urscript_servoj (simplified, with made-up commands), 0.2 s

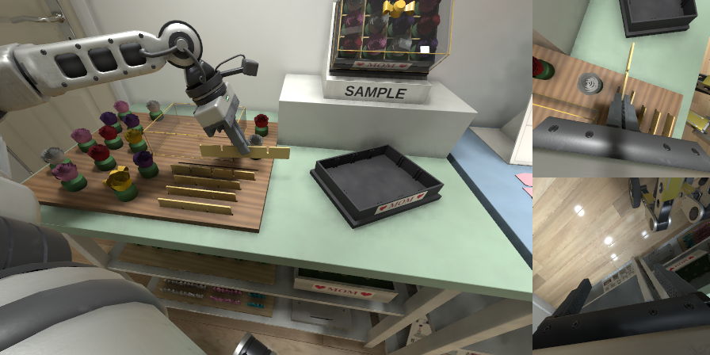R joints 133 105 -106 141 -75 115 -139, 220 -360 93, 0 0 -100, 0 100 0, 110. L joints 112 79 -105 114 -72 73 -27, 411 290 81, 21 -36 -91, -87 -49 0, 2. Torso joints 227. Base. Head 32 42. Camera 110 44 347, 62 39 -68, 53 -85 0
right: servoj([2.3232, 1.8328, -1.8420, 2.4607, -1.3137, 1.9997, -2.4315])
right: rq_move(0)
left: servoj([1.9558, 1.3849, -1.8255, 1.9881, -1.2626, 1.2694, -0.4774])
left: rq_move(250)
set_torso([0.227])
set_base([0.000, 0.000, 0.0000])
set_head([0.5611, 0.7413])

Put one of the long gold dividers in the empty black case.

right: servoj([2.3249, 1.8316, -1.8400, 2.4589, -1.3108, 2.0011, -2.4311])
left: servoj([1.9475, 1.2370, -1.8033, 2.0112, -1.3165, 1.2084, -0.2181])
left: rq_move(255)
